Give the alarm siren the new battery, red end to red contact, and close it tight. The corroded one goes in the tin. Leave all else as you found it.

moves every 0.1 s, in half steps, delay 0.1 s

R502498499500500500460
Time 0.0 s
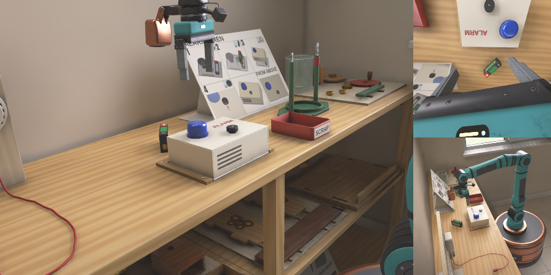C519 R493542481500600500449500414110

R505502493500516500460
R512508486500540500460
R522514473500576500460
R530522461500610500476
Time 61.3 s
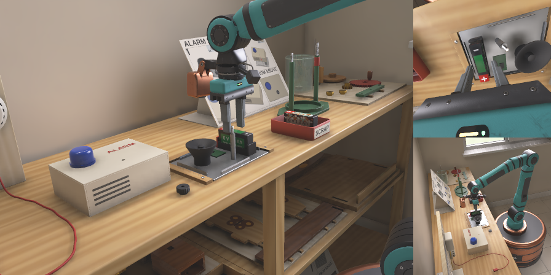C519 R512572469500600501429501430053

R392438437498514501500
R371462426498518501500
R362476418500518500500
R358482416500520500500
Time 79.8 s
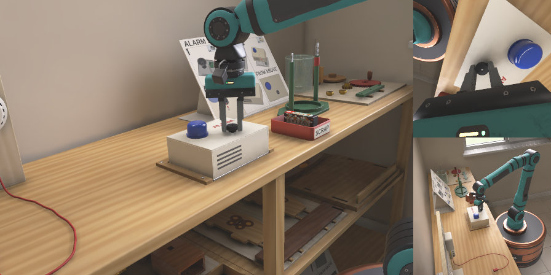C519 R512572456500600500404500528026

R501502502500660500500
R501502502500658500500
R501502502500648500500
R503502500500632500500
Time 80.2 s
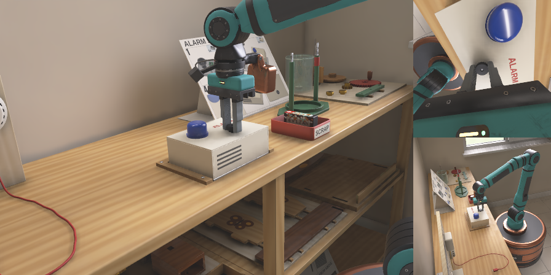C519 R512572456500600500454500589026

R503502500501596502500
R501500502500558500500
hold
hold
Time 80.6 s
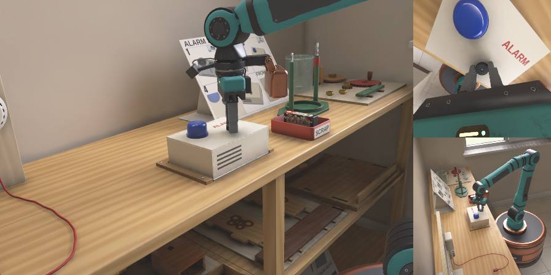C519 R512572456500600499492501600026

hold
hold
R503500500503502500514
hold
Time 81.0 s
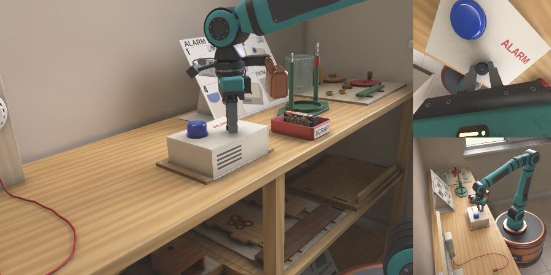C519 R512572456500600500494500600026

hold
R502498499500500500500
R502498499500496500500
R502498499500462500500
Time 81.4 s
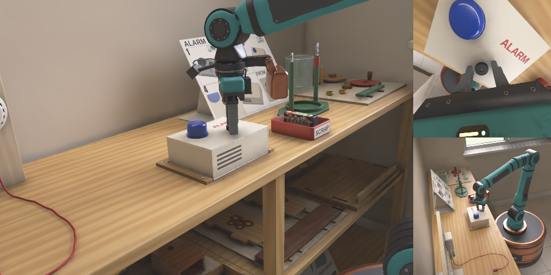C519 R512572456500600500494500600040

R502498499500418500500
R502498499500378500500
R502498499500356500500
R502498499500348500500
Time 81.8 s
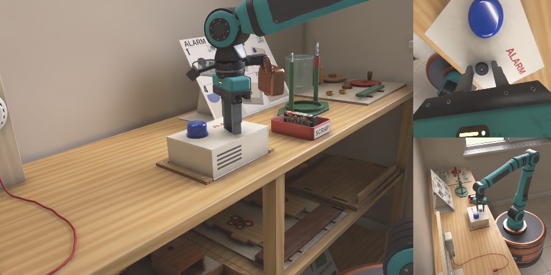C519 R512572456500600500448500586040

R502498499500344500500
R502498499500342500500
R502498499500342500500
R502498499500342500500
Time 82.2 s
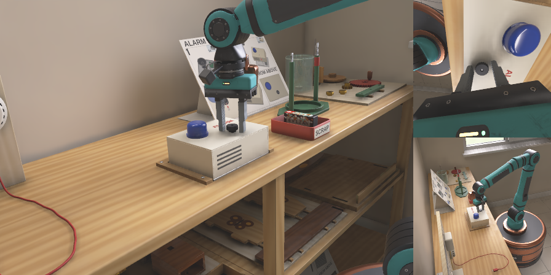C519 R512572456500600500402500522040

R502496499501342502500
R502496499501342502500
R502496499501342502500
R502498499500342500500
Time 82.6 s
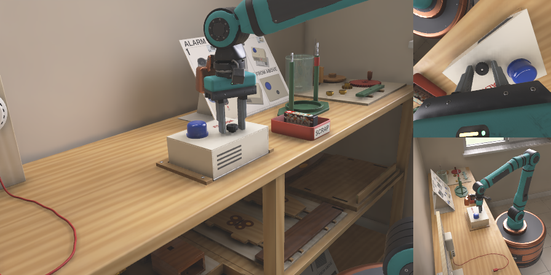C519 R512572456500600500417500444040

R502498499500342500500
R500498500500342500500
R502498499500342500500
R502498499500342500500
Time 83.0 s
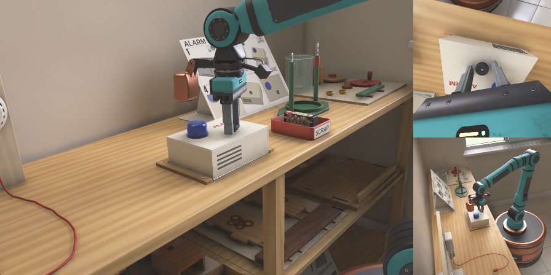C519 R512572456500600501473501404040

R502498499500342500500
R502498499500342500500
R502498499500342500500
R502498499499342498500
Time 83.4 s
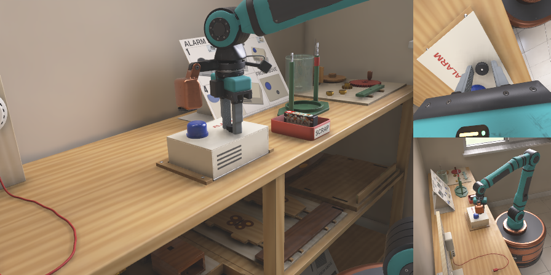C519 R512572456500600501560501420040

R500498500499342498500
R500498500499342498500
R500498500500342500500
R502496499500350500500
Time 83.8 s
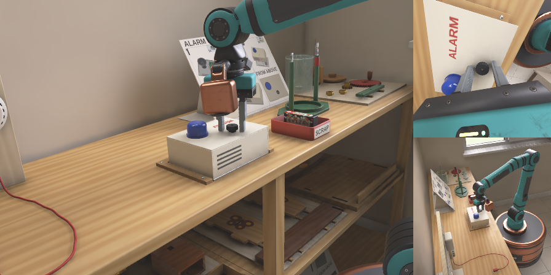C519 R512572456500600500599500489040

R502496499500364500500
R502498499502398499500
R502498499502436499460
hold
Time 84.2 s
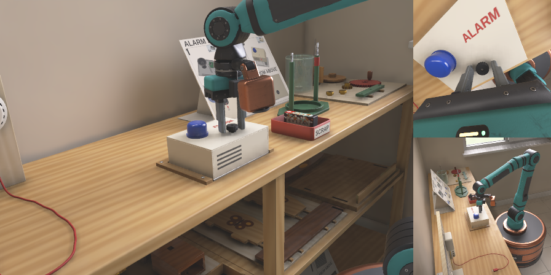C519 R512572456500600500588500548027

R502498499500488500500
hold
hold
R502498499500528500500
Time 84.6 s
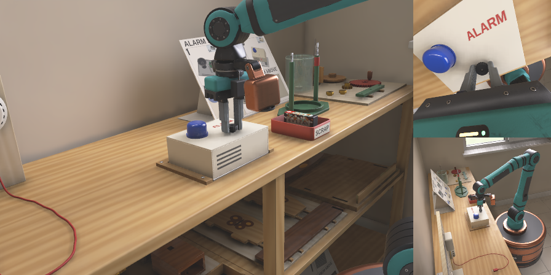C519 R512572456500600500585500552026

R502498499500572500500
R502498499500616500500
R502498499500642500500
R502498499500652500500
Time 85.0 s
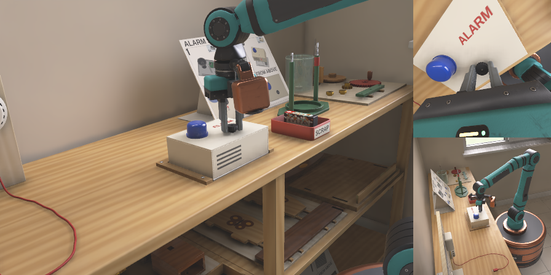C519 R512572456500600501600500510026

R502498499498656501500
R502498499498658501500
R502498499498658501500
R502498499498658501500
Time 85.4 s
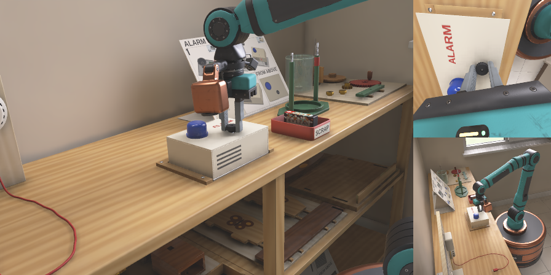C519 R512572456500600500576500435026

R502498499498658501500
R502498499500658500500
R502498499500658500500
R502498499501658502500
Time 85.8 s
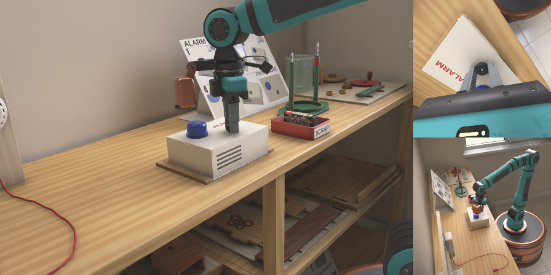C519 R512572456500600500505500400026

R502498499501658502500
R502498499501658502500
R502498499501658502500
R502498499501658502500
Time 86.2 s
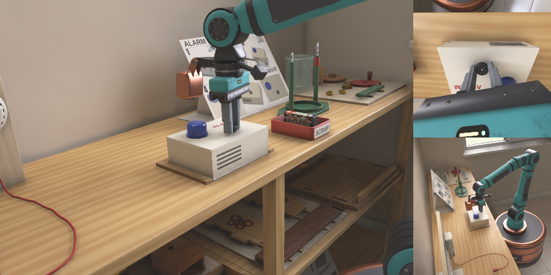C519 R512572456500600500431500427026

R502498499501658502500
R502498499500658500500
R502498499500658500500
R502498499500658500500
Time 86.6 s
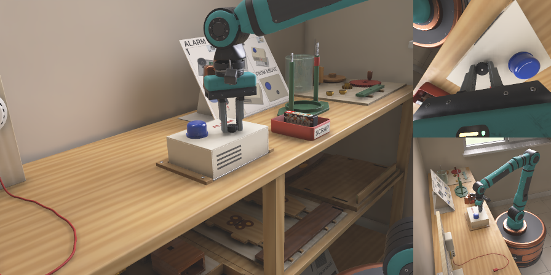C519 R512572456500600500400500500026

R502498499500658500500
R502498499500658500500
R502498499500660500500
R502498499500652500500
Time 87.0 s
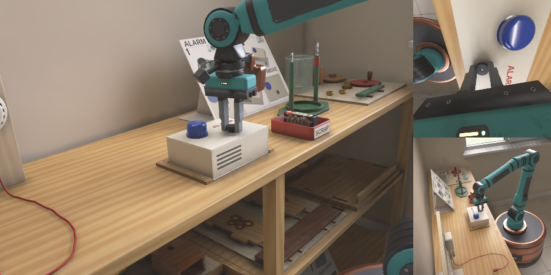C519 R512572456500600500431500573026

R502498499500638500500
R502498499500610500500
R502498499500572500500
R502498499500538500514
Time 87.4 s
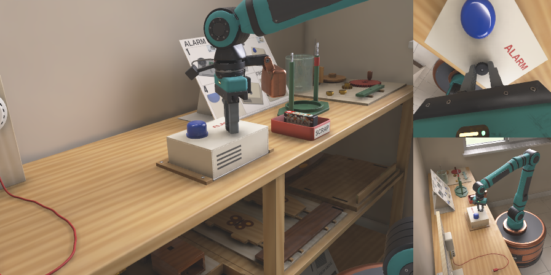C519 R512572456500600500488500599026

hold
hold
hold
hold
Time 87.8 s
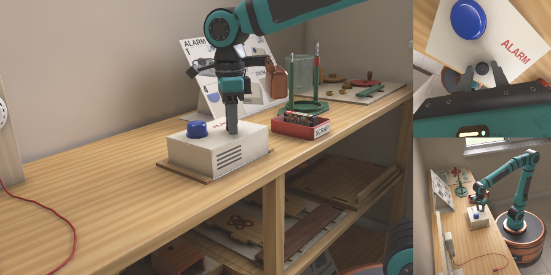C519 R512572456500600500494500600040

hold
R502498499500454500500
R502498499500410500500
R502498499500368500500
R503498500500352500500
R503498500500344500500
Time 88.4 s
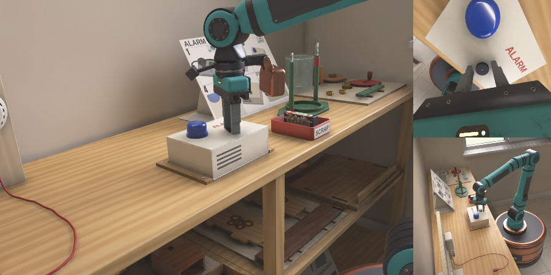C519 R512572456500600500454500589040

R503498500500342500500
R502498499501342502500
R502498499501342502500
R502498499501342502500
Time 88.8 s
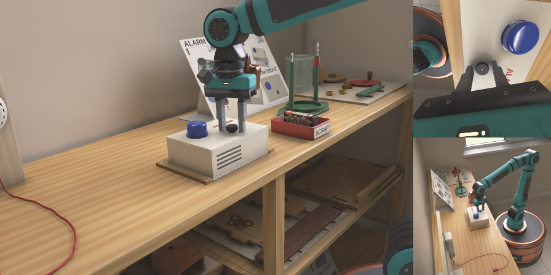C519 R512572456500600500404500528040

R502498499500342500500
R502498499500342500500
R500498500500342500500
R502498499500342500500
